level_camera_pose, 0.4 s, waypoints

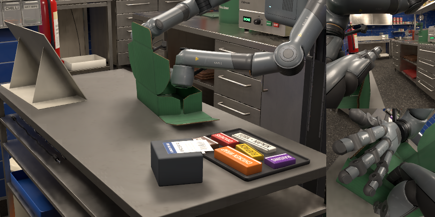R -37 537 1938, -1 100 0, 30 0 -95, 7, tips 16 37 121, 25 60 124, 6 61 123, -14 64 120. L 91 521 1930, 37 70 61, 52 38 -76, 29, tips 60 -102 74, 33 -143 97, 6 -153 102, -23 -152 87. Base. Camera 1404, 0 30 95, 100 1 0
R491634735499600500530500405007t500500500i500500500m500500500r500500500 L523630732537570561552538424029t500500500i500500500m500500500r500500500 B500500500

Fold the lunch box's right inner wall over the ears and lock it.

R491634734500600500531500405000t505518493i499487495m500495498r500499500 L523630732541569559555533423029t498499500r501510514
